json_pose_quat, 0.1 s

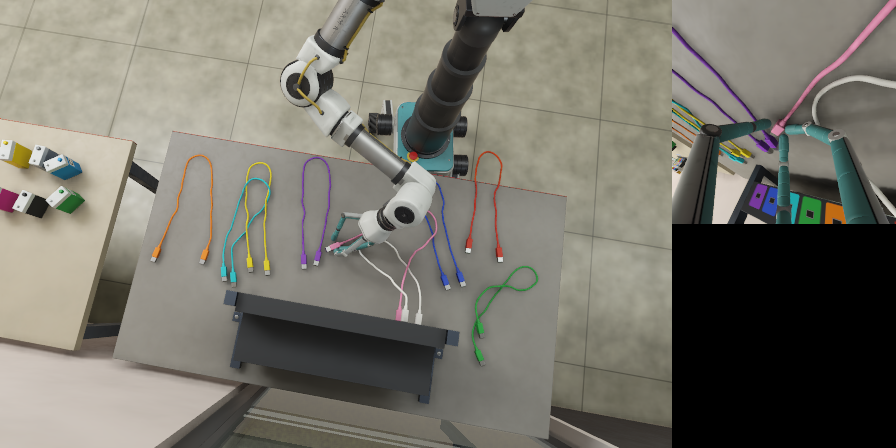R 537 -333 17, 23 -54 -81, 90 43 -3, 18, tips 0 -29 200, 8 4 199, -7 4 199. Base. Camera 713 -331 1218, -20 -1 -98, -3 100 0
{"arm": {"position": [0.537, -0.333, 0.017], "rotation": [0.252, 0.504, 0.807, -0.176], "gripper": 0.018, "thumb": [0.000, -0.029, 0.200], "index": [0.008, 0.004, 0.199], "middle": [-0.007, 0.004, 0.199]}, "base": [0.000, 0.000, 0.000]}

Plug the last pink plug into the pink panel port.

{"arm": {"position": [0.536, -0.334, 0.013], "thumb": [0.000, -0.030, 0.200]}}
